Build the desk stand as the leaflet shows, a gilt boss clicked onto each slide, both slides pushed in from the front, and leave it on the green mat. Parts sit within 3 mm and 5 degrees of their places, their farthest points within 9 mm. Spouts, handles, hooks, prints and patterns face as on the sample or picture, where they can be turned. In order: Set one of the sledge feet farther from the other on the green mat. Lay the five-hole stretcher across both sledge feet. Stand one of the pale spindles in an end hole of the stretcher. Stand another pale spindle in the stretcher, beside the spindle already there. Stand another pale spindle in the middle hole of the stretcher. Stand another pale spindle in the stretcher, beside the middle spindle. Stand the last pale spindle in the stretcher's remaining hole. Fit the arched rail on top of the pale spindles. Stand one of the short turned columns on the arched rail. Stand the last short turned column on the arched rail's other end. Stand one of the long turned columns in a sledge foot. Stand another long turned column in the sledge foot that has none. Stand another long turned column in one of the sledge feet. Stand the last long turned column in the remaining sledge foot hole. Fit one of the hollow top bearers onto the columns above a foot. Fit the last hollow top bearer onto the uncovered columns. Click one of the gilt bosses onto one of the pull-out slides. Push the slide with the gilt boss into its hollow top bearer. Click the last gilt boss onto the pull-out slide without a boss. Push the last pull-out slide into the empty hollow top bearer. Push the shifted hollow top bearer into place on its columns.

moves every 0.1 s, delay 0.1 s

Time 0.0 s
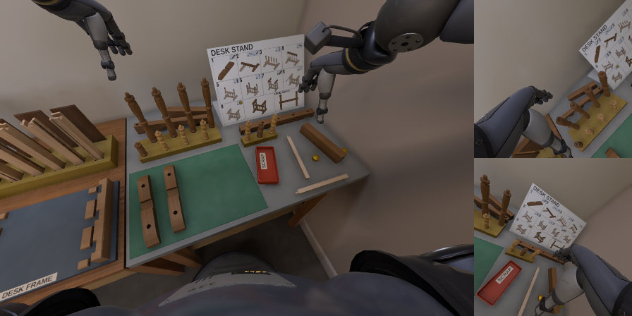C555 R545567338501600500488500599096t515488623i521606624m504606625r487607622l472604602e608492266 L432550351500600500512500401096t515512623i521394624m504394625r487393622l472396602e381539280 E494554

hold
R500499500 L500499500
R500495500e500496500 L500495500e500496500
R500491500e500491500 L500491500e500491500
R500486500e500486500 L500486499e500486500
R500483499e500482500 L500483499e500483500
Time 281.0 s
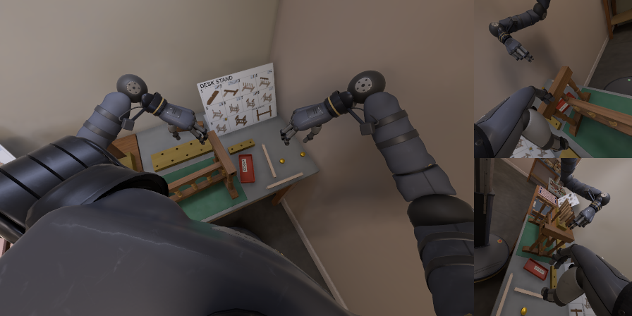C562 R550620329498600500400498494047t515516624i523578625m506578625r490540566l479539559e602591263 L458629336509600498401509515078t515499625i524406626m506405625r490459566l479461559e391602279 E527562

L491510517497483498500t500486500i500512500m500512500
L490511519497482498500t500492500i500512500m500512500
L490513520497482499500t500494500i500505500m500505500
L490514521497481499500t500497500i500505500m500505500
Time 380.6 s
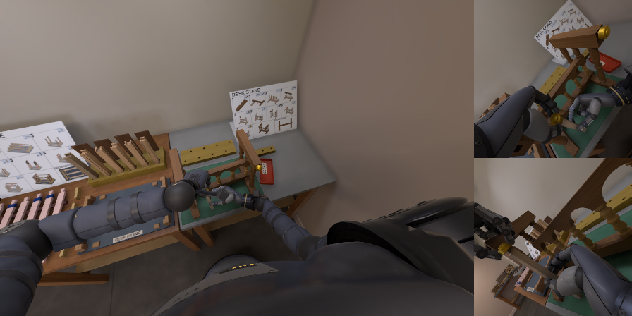C555 R473680317411500455455500589009t516535625i524559625m506559625r490543556l478542551e553634263 L470650317500600502496502400019t515474625i523440625m506440625r490458556l478458551e393598262 E482555

Lt501485496
hold
hold
Lt500491498i499506498m500504499
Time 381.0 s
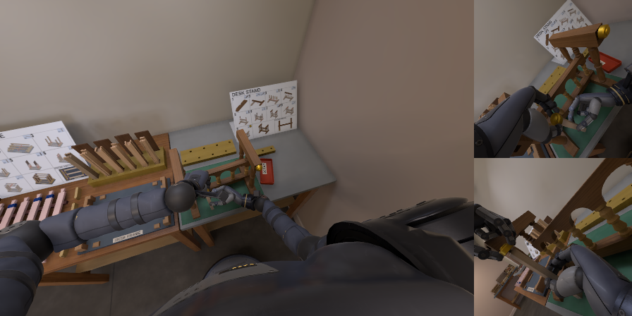C555 R473680317411500455455500589009t516534624i524559625m506559625r490543556l478542551e553634263 L470651317500600502496502400019t515474625i523440625m506440625r490458556l478458551e393598262 E482555

Lt500498500i500501500m500501500
Lt500501500i500499500m500499500
Lt501502500i500497500m500498500
Lt501503500i500496500m500497500
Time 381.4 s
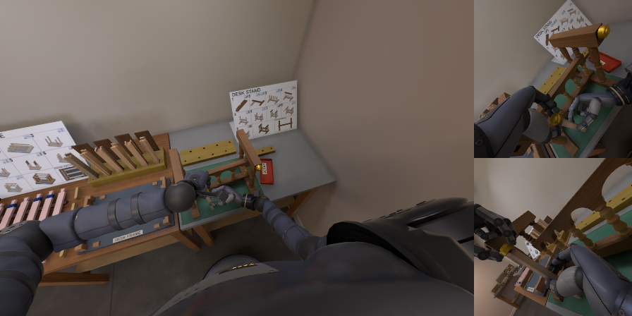C555 R473680317411500455455500589009t516534624i524559625m506559625r490543556l478542551e553634263 L470650317500600502496502400022t514475625i524439626m506439625r490458556l478458551e393598262 E482555

Lt501503500i500496500m500496500
Lt500502500i500497500
Lt500498500i500497500m500497500r500502503l500501501
Lm500498500r500502506l501502505
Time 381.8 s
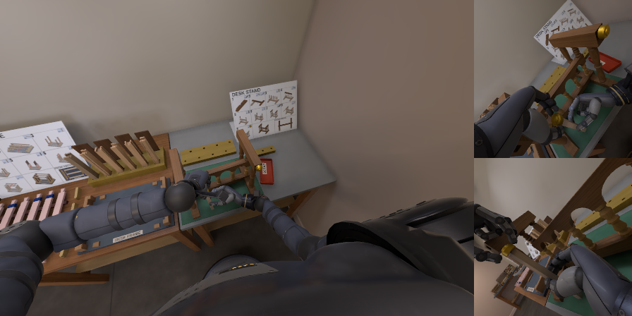C555 R473680317411500455455500589009t516535624i524559625m506559625r490543556l478542551e553634263 L470650317500600502496502400029t515478625i524434626m506434625r490458556l478458551e393598262 E482555

Lt500497500m500498500l500501504
Ll500501503
Lr500500502l500500502
Lr500500502
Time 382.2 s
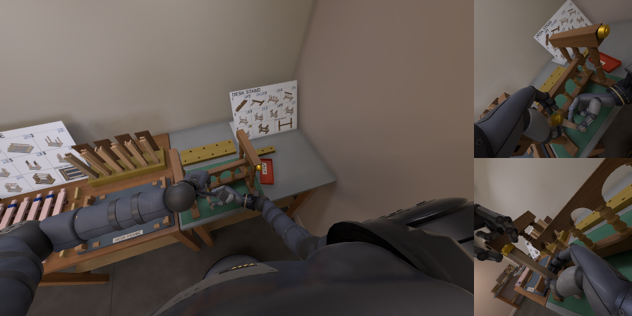C555 R473680317411500455455500589009t516535624i524559625m506559625r490543556l478542551e553634263 L470650317500600502496502400028t515475625i524432626m506432625r490460562l478461556e393598262 E482555

L499501500r500500502l501500502
L499500500r500500502
L500499500r500500502l500500502
L500496501t500493500i500506500m500505500r500500502l500500502
L500494501
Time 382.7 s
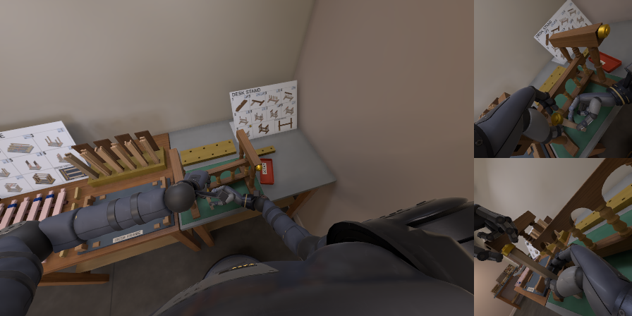C555 R473680317411500455455500589009t516535624i524559625m506559625r490543556l478542551e553634263 L470650317500600502496502400028t515475625i524432626m506432625r490460565l479461558e393598262 E482555

L500493500t500496500i500506500m500505500
L500494500t500500499i500506500m500505500
L500496500i500506500m500505500
L500498500i500506500m500505500
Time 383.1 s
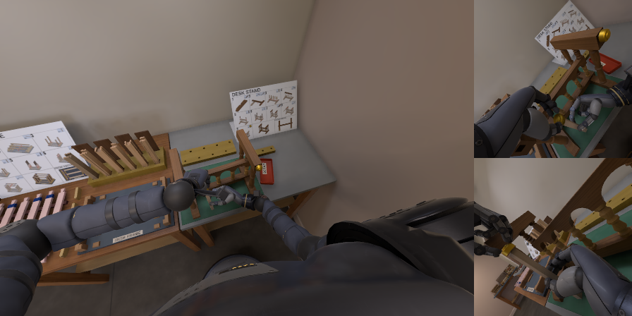C555 R473680317411500455455500589009t516535624i524559625m506559625r490543556l478542551e553634263 L470648317500600502496502400017t516470625i524440626m506438625r490460566l478461559e393597262 E482555

L500498501i500506500m500505500
Li500506500m500505500
Lm500506500
Lt500498500i500503499m500501499
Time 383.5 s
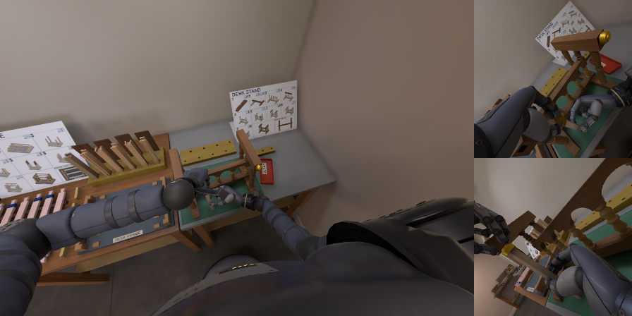C555 R473680317411500455455500589009t516535624i524559625m506559625r490543556l478542551e553634263 L470647317500600502496502400011t515472624i524447626m506445626r490460566l478461559e393597263 E482555

Lt500492499i499504498m500502498r500500499l501500499
Lt500494500i500500499m500502500r500501500l501500500
Lt500495500i500499500r500501500
Lt500496501r500500501l500500501
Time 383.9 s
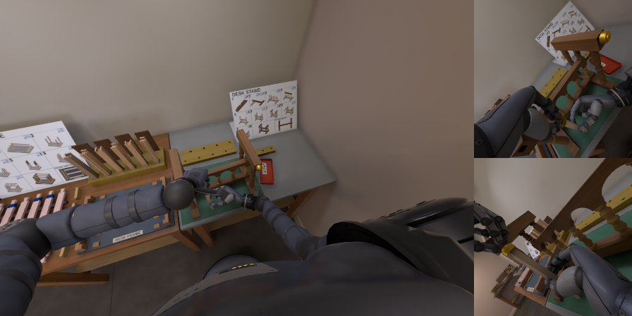C555 R473680317411500455455500589009t516535624i524559625m506559625r490543556l478542551e553634263 L470647317500600502496502400001t515466624i523451624m506448624r490460566l479461559e393597263 E482555

L500501500t500495500r500499500
L500502500t499495500
L500504499t499494500
L499507499t500495499i500502500m500502499r500500499l500500499
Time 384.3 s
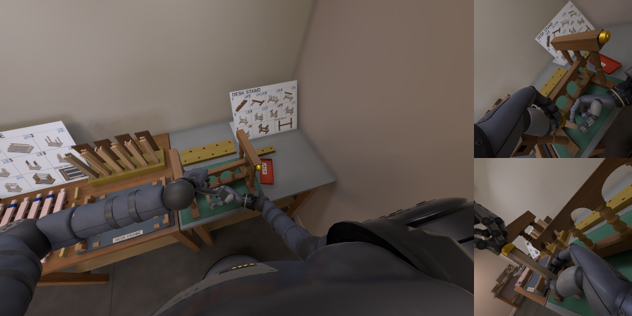C555 R473680317411500455455500589009t516535624i524559625m506559625r490543556l478542551e553634263 L470647317500600502496502400000t515461624i524450625m506449625r490460566l479461560e393597262 E482555

L498510499t501490496i499505498m500504498r500500497l500500498
L497514499t501493497i499504499m500505499l500500497
L496517499r500500497
L496519498r500500497l500500498e500503497
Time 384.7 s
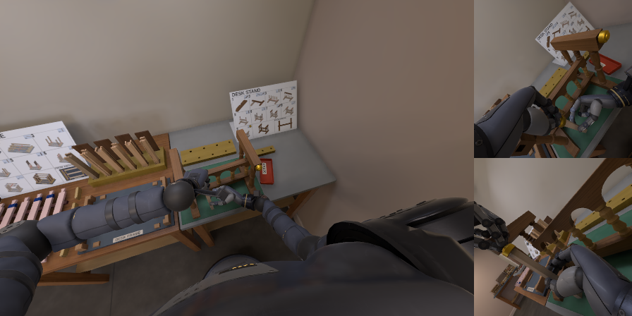C555 R473680318411500455455500589009t516535624i524559625m506559625r490543556l478542551e553634263 L470648317501600503496503400000t515461625i524452625m507450624r490460564l479461558e393597262 E482555

L496521498r500499498l500499498
Rt497507498m500495498 L496522498
hold
L495522498
hold
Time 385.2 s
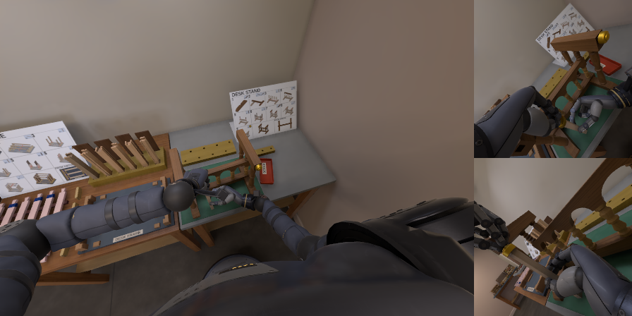C555 R472680318411500455455499589009t515535624i524559625m506560625r490543556l478542551e553634264 L470648318501600504496504400000t515461625i523452625m507451625r490459561l478460555e392597263 E482555

hold
L496519499
L497515499
L498508500
L499499501m499503499
L498488501t500497499i501495501m500496500r500500501l501501501
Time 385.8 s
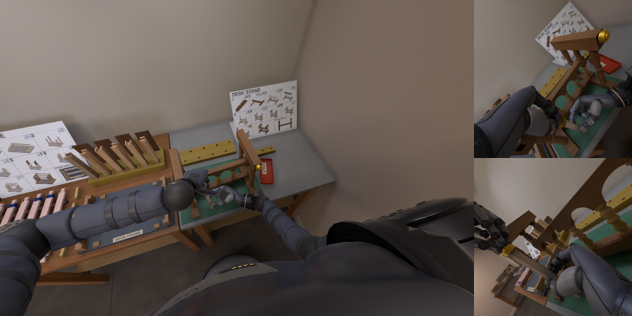C555 R472680318411500455455500589009t515535624i524559625m506559625r490543556l478542551e553634263 L470648317500600502496502400000t515462625i523452625m507451625r490459561l478460555e392597263 E482555

L495477502t500511500i502485501m500485501r500500502l500500502
L483469504t500519500i501478500m501477501l500500503e485479500
R501502498 L471467506t500518500i500486499m500481500r500500502l500500502
R501498498500499498500 L461468507i499488500r500500502l500500502
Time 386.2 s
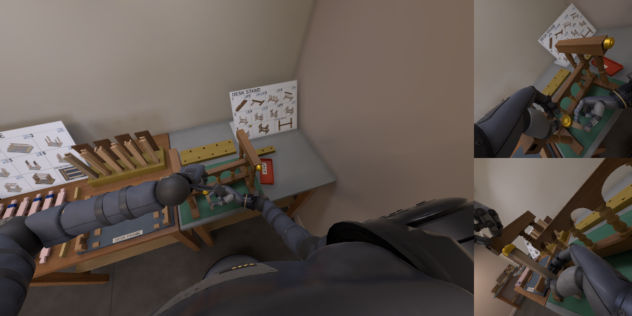C555 R473680317411500455455500589009t516534624i524559625m506559625r490543556l478542551e553634262 L467639317500600502496502400016t515469624i525438626m507437626r490459563l478460557e389592263 E482555

R501493497501498498500 L455470506500500500500t500504500i499494500
R502488494505495497500 L451472504r500500502l500501501
R502484489508492495500 L451474501r500501501e471469467
R503482485510490494500 L452476499r500501501e474470465
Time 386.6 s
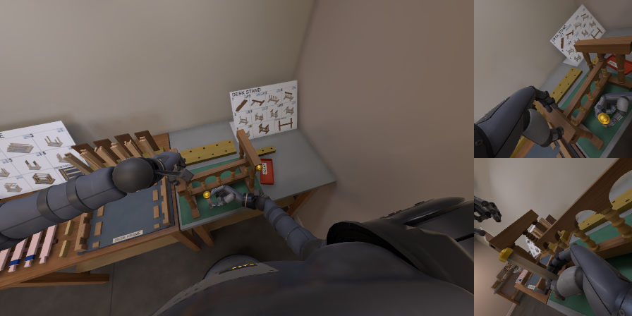C555 R474676315413506450450497587009t513534624i524558625m506559625r490543556l478542551e559633260 L446625319500600502496502400038t515480624i524427625m507427625r490459565l478461559e374577249 E482555

R502482483511489493500 L455479497l501500500
R500483483512488493500t501509498i499497499 L466484497
R498484483513487493500 L479490498
R497485483513487493500 L490495500
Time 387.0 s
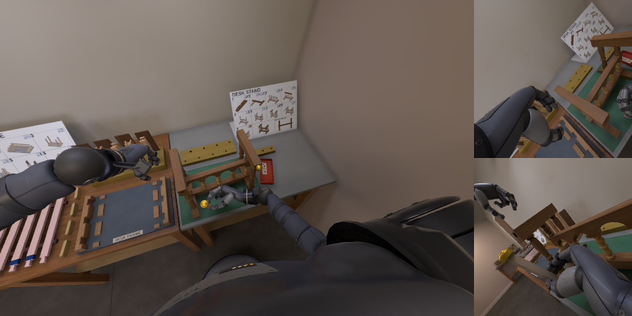C555 R474670309422521441438491578009t513534624i524558625m506559625r490543556l478542551e566633259 L431618319500600502496502400038t515480624i524427625m507427625r490460566l479461559e368570240 E482555

R496484483512488493500
R495484483512488493500
R494484483513488493500
R492484483513488493500
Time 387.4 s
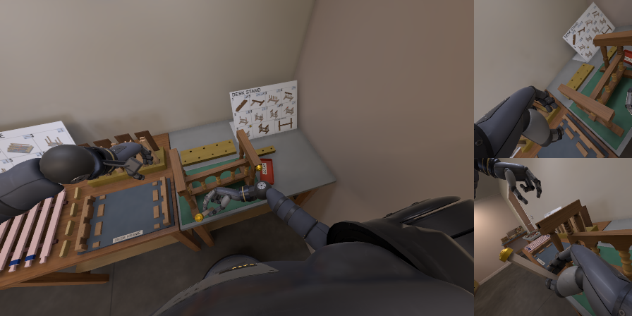C555 R473664301437541434424485563009t514534625i523558625m506559625r490543556l478542551e573631262 L428616318500600502496502400038t515480624i524427625m507427625r490460566l479461559e367569237 E482555

R491484483513488493500
R490484484513488493500
R490483484513488493500
R489482485513488493500
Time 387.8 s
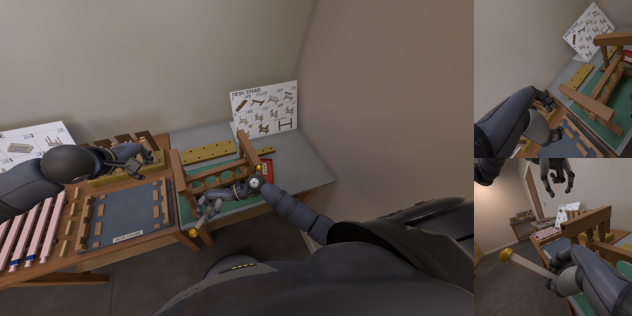C555 R470658294455560434412483545009t514534625i523558625m506559625r490543556l478542551e575630267 L428616318500600502496502400038t515480624i524427625m507427625r490460566l479461559e367569237 E482555

R489482486513488493500
R488482487513488493500
R488481487513488493500
R488480488513489493500t502509498
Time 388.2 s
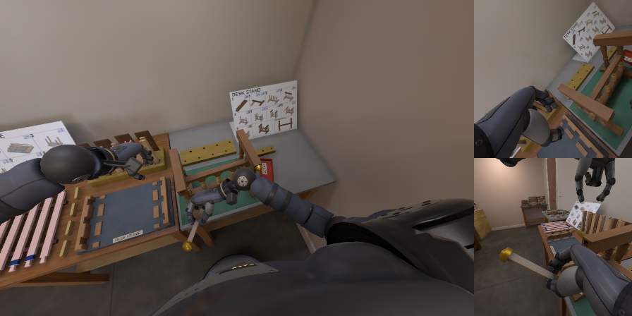C555 R466652288473576441404486526009t514534625i523558625m506559625r490543556l478542551e572628276 L428616318500600502496502400038t515480624i524427625m507427625r490460566l479461559e367569237 E482555

R488479489513489493500
R488479490513488493500
R488478492513488493500
R489478494513489493500
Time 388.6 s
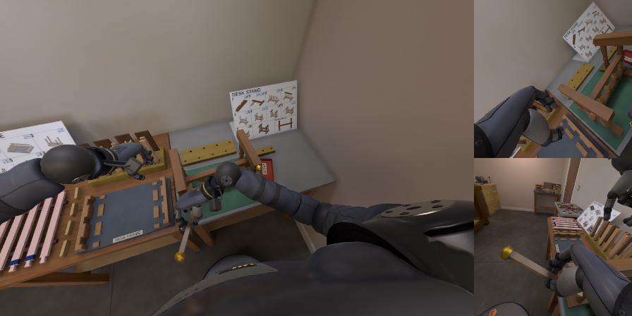C555 R462643284490588454401493507009t515534625i523558625m506559625r490543556l478542551e563627285 L428616318500600502496502400038t515480624i524427625m507427625r490460566l479461559e367569237 E482555

R489480495512491493500
R491485499509493495500
R493490503506495497500
R496495505
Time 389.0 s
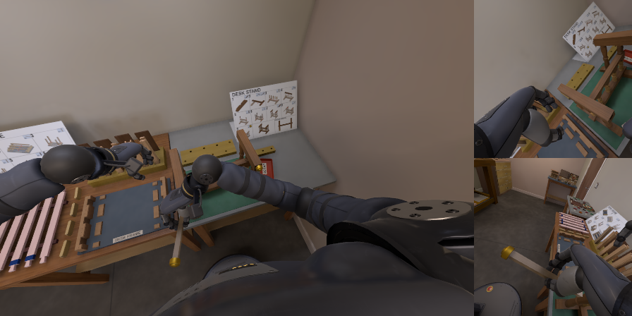C555 R458636283504595470400502493009t515534625i523558625m506559625r490543556l478542551e552623295 L428616318500600502496502400038t515480624i524427625m507427625r490460566l479461559e368569237 E482555

R498498505
hold
hold
hold
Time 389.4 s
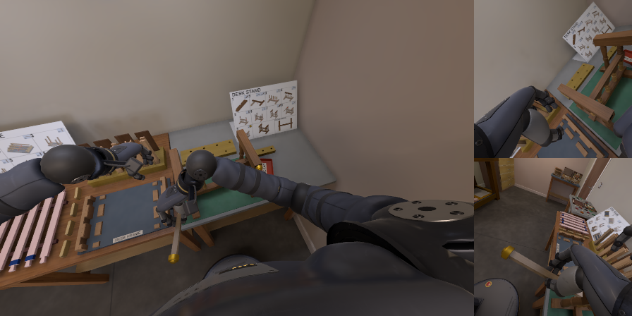C555 R457634285506596472400504491009t515534625i523558625m506559625r490543556l478542551e549621297 L428616318500600502496502400038t515480624i524427625m507427625r490460566l479461559e367569237 E482555

hold
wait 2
R499500503497500498500
R498500506495500497500
R497499507495501497500
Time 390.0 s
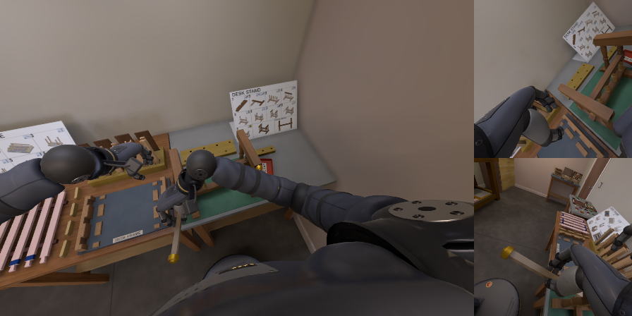C555 R456634285507595470401504491009t515534625i523558625m506559625r490543556l478542551e548621297 L428616318500600502496502400038t515480624i524427625m507427625r490460566l479461559e367569237 E482555

R497499506496501498500
R497499504
R498498502
R498497500
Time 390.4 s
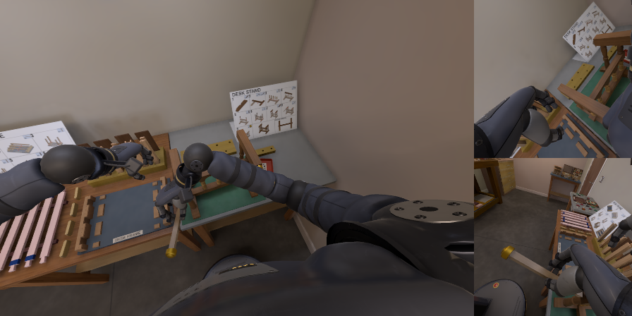C555 R455634287509593465401507492009t515534625i523558625m506559625r490543556l478542551e546620298 L428616318500600502496502400038t515480624i524427625m507427625r490460566l479461559e368569237 E482555

R498497499
R499499499501499500500
R500500499503497501500
R503503500505494502500
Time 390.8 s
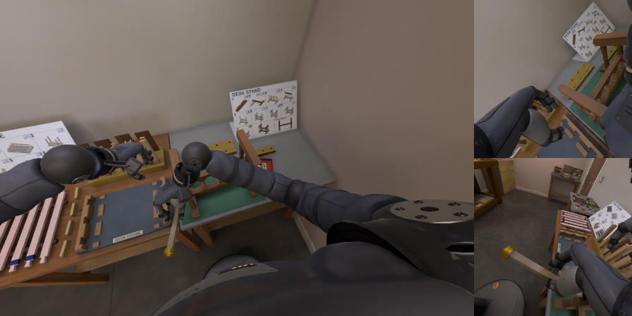C555 R455633287510593465401507491009t515534625i523558625m506559625r490543556l478542551e545620299 L428616318500600502496502400038t515480624i524427625m507427625r490460566l479461559e367569237 E482555

R506506500508492503500
R509508501510490504500
R510508502511489504500
R510509503511488504500
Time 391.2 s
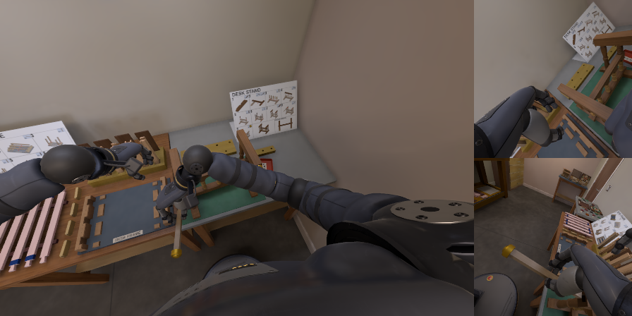C555 R457635288509597477402504481009t515534625i523559625m506559625r490543556l478542551e548619300 L428616318500600502496502400038t515480624i524427625m507427625r490460566l479461559e367569238 E482555

R509509503510489504500
R507508503507493503500
R505506503503496502500
hold
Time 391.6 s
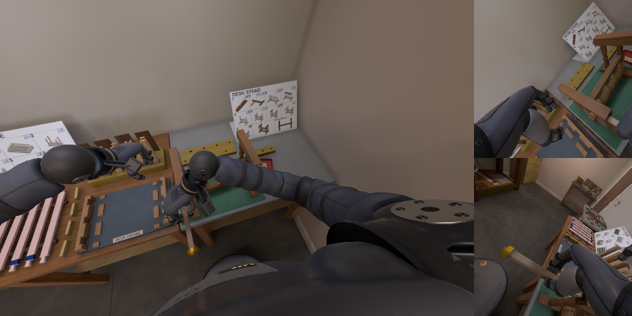C555 R460639289506599492406503467009t515534625i523559625m506559625r490543556l478542551e553619301 L428616318500600502496502400038t515480624i524427625m507427625r490460566l479461559e367569237 E482555

R501502502t499509497i500497499m500495497
hold
hold
hold
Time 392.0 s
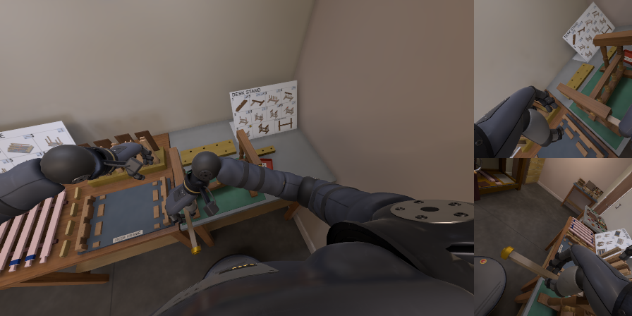C555 R461640290505600492406502465009t515534625i524559625m507559625r490543556l478542551e554619301 L428616318500600502496502400038t515480624i524427625m507427625r490460566l479461559e367569237 E482555

R500499499
R501499497
R501499494499502499500
R500497492497504498500
R496494493493507497500
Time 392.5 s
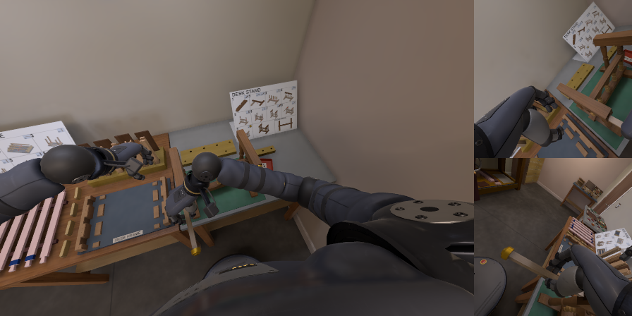C555 R461640288506599492406503466009t515534625i524559625m507559625r490543556l478542551e554619300 L428616318500600502496502400038t515480624i524427625m507427625r490460566l479461559e367569237 E482555

R493492495489511496500
R491491497487513495500
R491491498488513495500
R493492499490511496500
